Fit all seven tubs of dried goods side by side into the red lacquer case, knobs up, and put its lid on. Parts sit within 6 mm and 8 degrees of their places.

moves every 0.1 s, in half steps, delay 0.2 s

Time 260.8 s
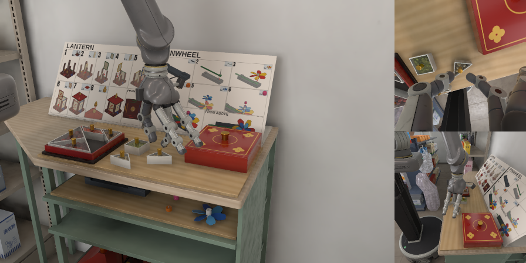C522 R471602477499600500573500431026t500475676i530625657m500524678r470624657e429448454

R498514499501500498500t500507500m500494500
R500506500t500507500m500494500
Rt500506500m500494500
Rt500502499m500498499
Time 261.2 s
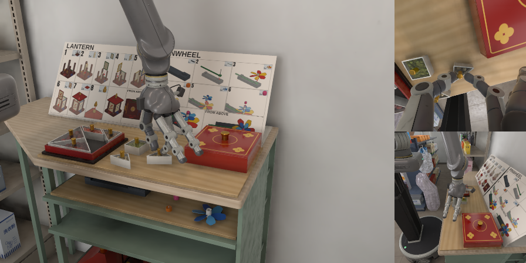C522 R471607477500600500573500431014t500481676i530625657m500518678r470624657e431450455

Rt500504498i500498501m500494497r500499501
Rt500507497i500494505m500490496r500493506
Rt500508496i500493506m500488495
R500500500i500492506r500492506
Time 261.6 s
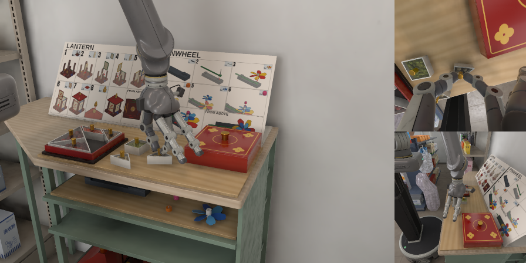C522 R471607477500600500573500431010t500483676i530623658m500516678r470624658e431450455

Rt500508497i500492506r500492506
R500498500i500492506m500488496r500492506
R500486500i500492505r500492505
R497470500498498499500i500492505r500492505
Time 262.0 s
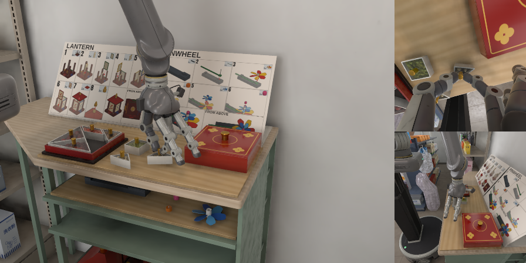C522 R471607477500600500573500431009t500484676i530615665m500516678r470615665e431450455

R483448504500488500500i500492505r500492505
R465434509499476502500i500492505r500492505
R443442514499458502500i500492504
R422464519497442503500
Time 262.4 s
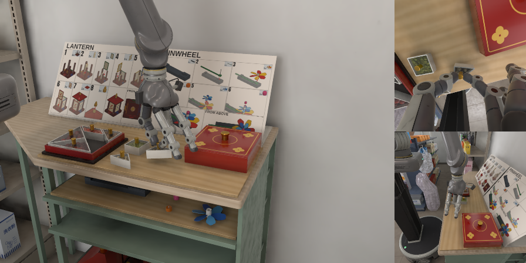C522 R468598478500600500577500436009t500484676i530604672m500516678r470604672e423442451

R407484525499430504500
R397496527499424504500i500497501
R393500525499422504500
R395500525500424506500
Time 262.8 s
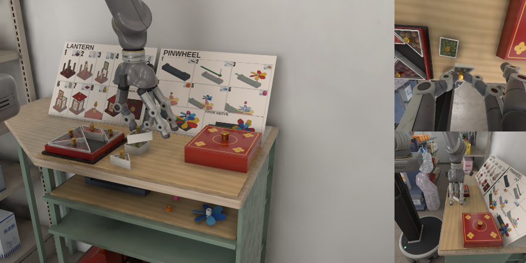C522 R453591482499600499596501471009t500484676i530597675m500516678r470599675e416437449

R409506522500434506500
R427514516500446506500e498504509
R451520513499464504500e509510514
R472524508500480503500e513514519
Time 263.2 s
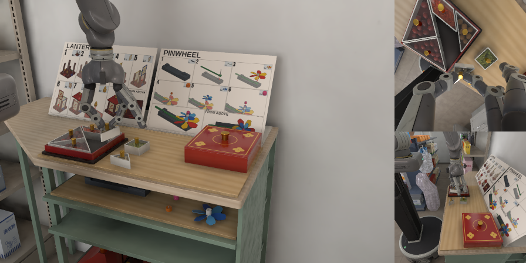C522 R429592487497600498595504532009t500484676i530595676m500516678r470599675e410435450

R489516504
R497506500502498501500
hold
hold
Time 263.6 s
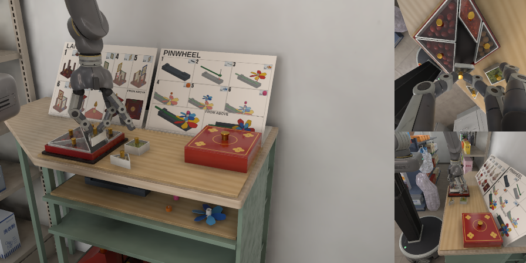C522 R423596489496600497589505545009t500484676i530595676m500516678r470599675e411437453

R498502499500504500500
R498504496500506500500
R500508497
R500512500
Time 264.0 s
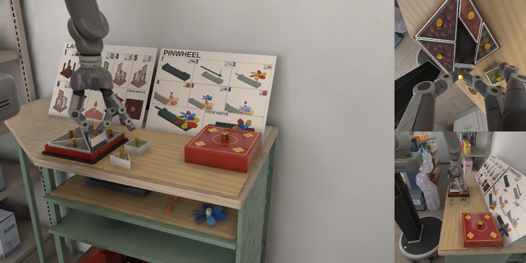C522 R423596489496600498590505544009t500484676i530595676m500516678r470599675e412437453

R500516500
R500518500
R500520497
R501518496
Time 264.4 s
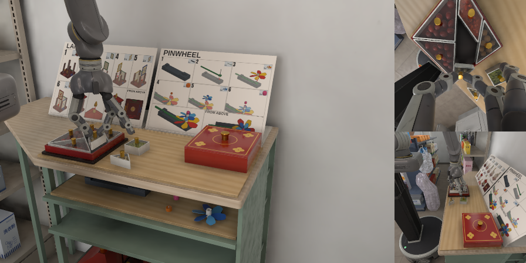C522 R423599488495600498590505543009t500484676i530595676m500516678r470599675e413439456

R501516496
R501512496
R500508497
R500506497
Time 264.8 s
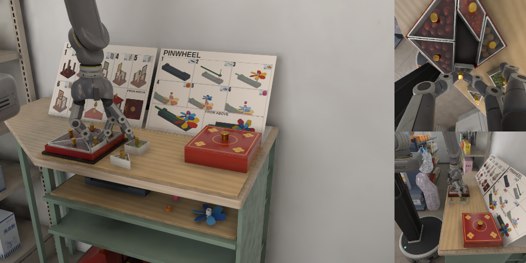C522 R423603488495600498590505543009t500484676i530595676m500516678r470599675e415441458

hold
hold
hold
R500500500t500504499m500494498
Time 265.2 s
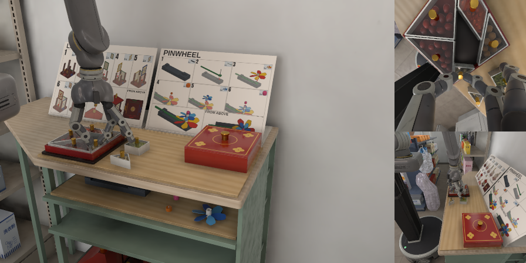C522 R423604487495600498590505543009t500484676i530595676m500516678r470599675e415442459

R500502500t500499500m500499500
Rt500499500m500501500
Rt500497500m500503500
Rt500497500m500504500
Rt500492500i500509496m500507500r500507496
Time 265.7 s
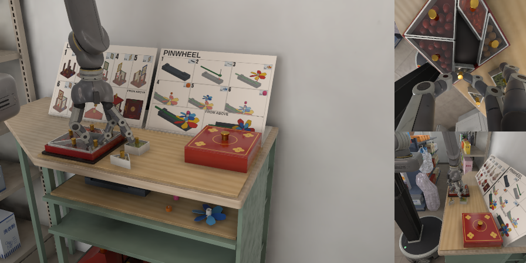C522 R423605487496600498590505543013t500481676i530595676m500517678r470599675e415442459

Rt500494500i500517491m500505500r500514491
Ri500517490m500504500r500519487
Ri500516489
R500492500i500514490r500511491
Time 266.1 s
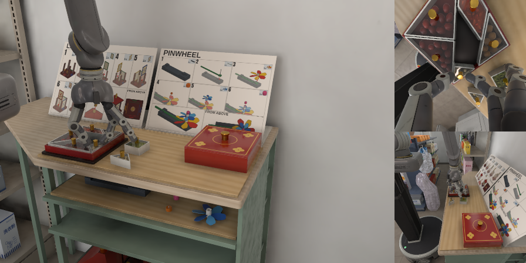C522 R423605487496600498590505543025t500475676i530609669m500523678r470612667e415442459

R500478500i500510492r500507494
R503464500i500506495r500505496
R506456502
R519464506500504500500m500499500
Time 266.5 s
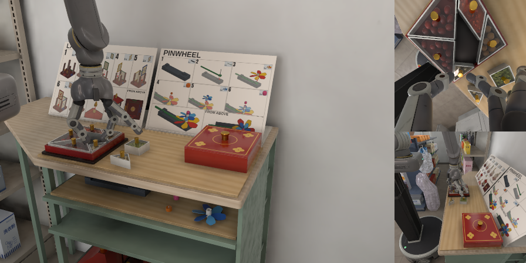C522 R423600487496600498590505543026t500475676i530623658m500524678r470624658e413439455

R539482513500508500500
R562496523500510497500
R584502528501512496500
R588500530501514496500
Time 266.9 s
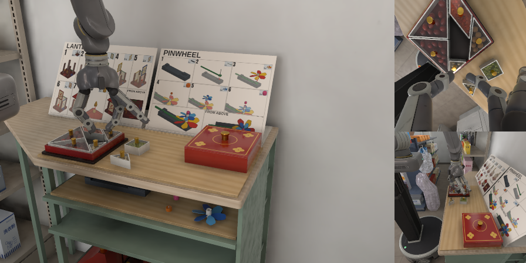C522 R432595490497600498592504538025t500475676i530625657m500523678r470624657e414438452

R580500527501512496500
R561504522501508496500
R539510513501506496500
R520510507
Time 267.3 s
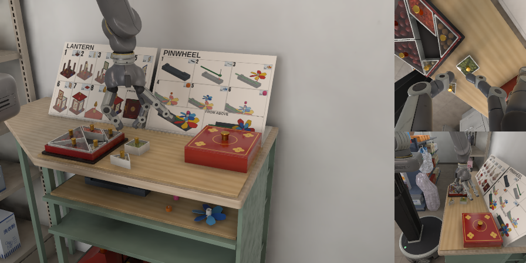C522 R449596496499600499595501530025t500475676i530625657m500523678r470624657e420442454

R506504502501502498500
hold
hold
R500504500
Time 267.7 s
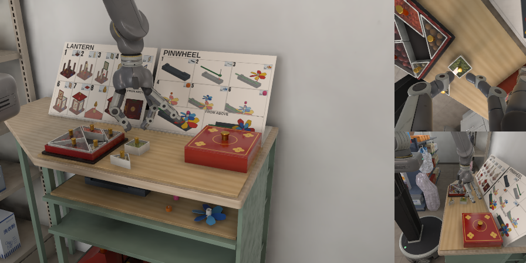C522 R452597497500600500596500528025t500475676i530625657m500523678r470624657e422443456

R500518500
R500534500
R500538500
R502530501t500506500m500495500
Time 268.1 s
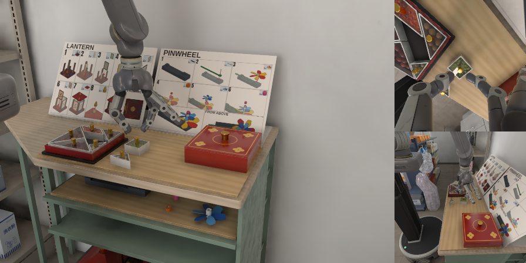C522 R452600497500600500596500528025t500475676i530625657m500523678r470624657e422444456

R500520500
R498514499t500506500m500494500
R498508499t500506500m500494500
Rt500506500m500494500
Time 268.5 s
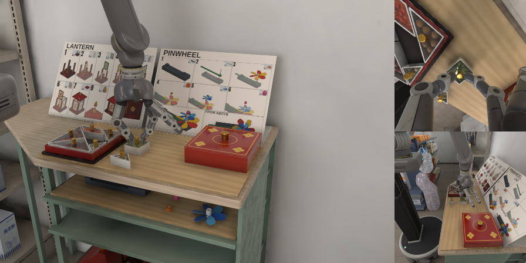C522 R452606497500600500596500528015t500480676i530625657m500518678r470624657e425449461

R500500500t500501500m500498500
Rt500503498i500499501m500495497
Rt500506497i500495505m500490496r500496503
Rt500508496i500493506m500488495r500492507
Ri500492507r500493506
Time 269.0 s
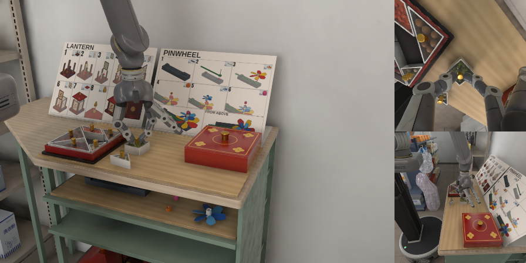C522 R452607497500600500596500528011t500482677i530624657m500516679r470624657e425449461

Rt500508497i500491507r500492506
R500496500i500493505r500491506
R500486500i500494504r500492505
R497470500500502500500r500492505
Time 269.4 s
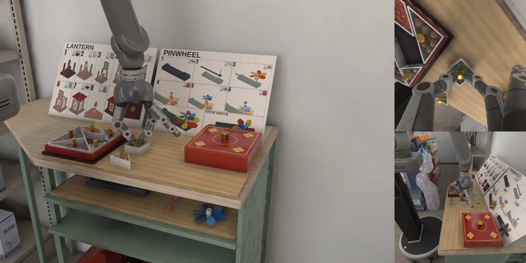C522 R452607497500600500596500528009t500483676i530615665m500515678r470616665e425449461

R482444500502510501500i500496502r500492505e474464469
R463428502500522503500i500495503r500492505e456452462
R438434504500538503500i500494503r500493503
R416454508499550504500i500494503r500496502
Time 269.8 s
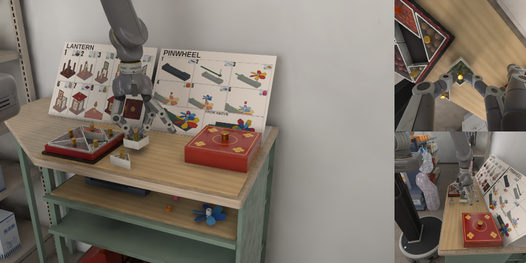C522 R449598497500600501597500523009t500483676i530607671m500515678r470604672e419442455

R406476508500556506500r500497501
R408496507500556506500i500495502r500496502
R427512505499546504500
R451524505499532504500i500495502r500497501
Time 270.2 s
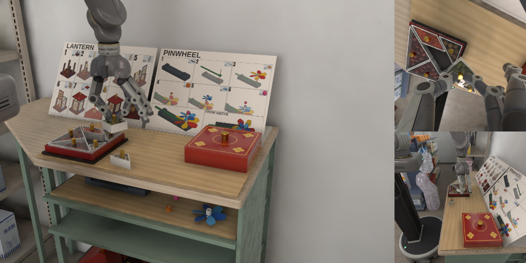C522 R430589499497600502599503484009t500483676i530600674m500515678r470598675e405435454

R473530503499516504500
R492530501
R500518500502500501500
hold
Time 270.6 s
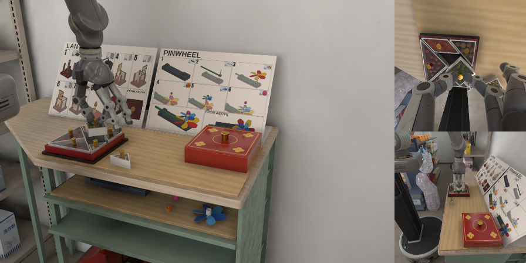C522 R421594499495600501593505464009t500483676i530595676m500515678r470594676e404438459

hold
R497502500498502496500
R496506502495504493500
R496510502497502495500
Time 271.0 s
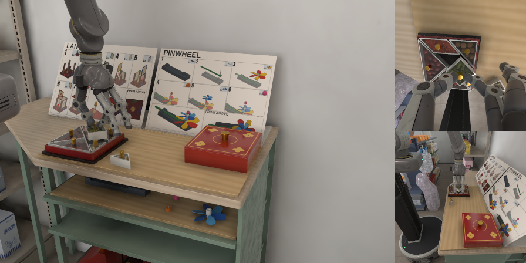C522 R421596499495600502593506464009t500483676i530595676m500515678r470594676e405438459

R499514502
R501516498498500499500
R501518498
R498520499
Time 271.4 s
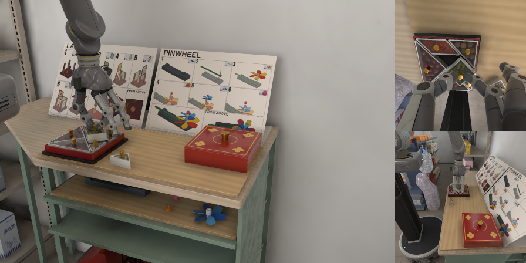C522 R420598500498600500593502462009t500483676i530595676m500515678r470594676e402440463

R498518499
R501514498
R501512498
R501508498
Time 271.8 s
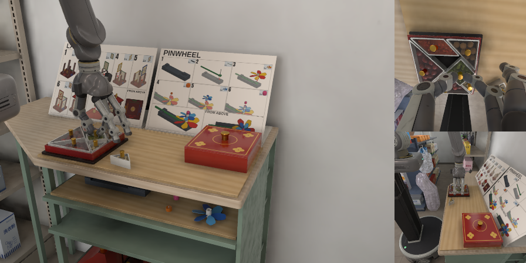C522 R420603499499600499593501462009t500483676i530595676m500515678r470594676e403443467

R500504500
R498502499
hold
hold
